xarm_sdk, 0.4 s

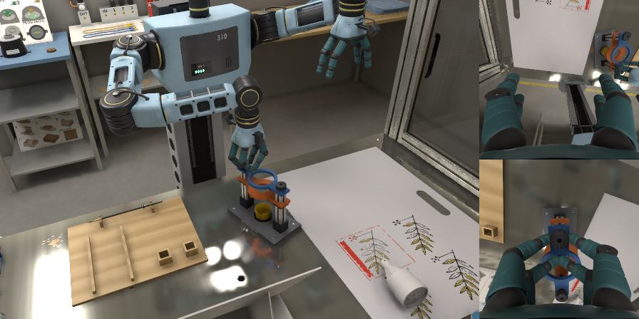R 446 -61 170, 0 0 -100, -17 98 0, 21, tips 18 -18 130, 19 19 131, -19 5 126, -19 -5 126. L 481 216 406, 0 0 -100, 0 -100 0, 112, tips 19 66 131, 19 -66 131, -19 -66 131, -19 66 131. Base. Camera 1202 -488 794, -73 38 -57, 49 87 -4
right.set_servo_cartesian([446.4, -60.8, 170.1, 179.9, -0.2, -170.0])
right.set_gripper_position(157)
right.move_thumb(17.9, -17.7, 130.3)
right.move_index(18.6, 19.2, 130.8)
right.move_middle(-18.6, 5.2, 126.3)
right.move_ring(-18.6, -5.5, 126.3)
left.set_servo_cartesian([481.5, 215.8, 406.1, 180.0, 0.1, 0.0])
left.set_gripper_position(850)
left.move_thumb(18.6, 66.1, 131.0)
left.move_index(18.6, -66.1, 131.0)
left.move_middle(-18.6, -66.1, 131.0)
left.move_ring(-18.6, 66.1, 131.0)
base.move(0.0, 0.0, 0.0)

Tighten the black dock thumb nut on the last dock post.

right.set_servo_cartesian([446.7, -65.5, 169.7, 179.9, -0.2, -185.8])
right.set_gripper_position(39)
right.move_thumb(18.2, 2.0, 122.2)
right.move_index(18.6, -11.4, 115.3)
right.move_middle(-18.6, -9.3, 117.7)
right.move_ring(-18.6, 9.1, 117.8)
left.set_servo_cartesian([481.3, 215.6, 406.2, 180.0, 0.2, 0.0])
base.move(0.1, 0.0, 0.0)
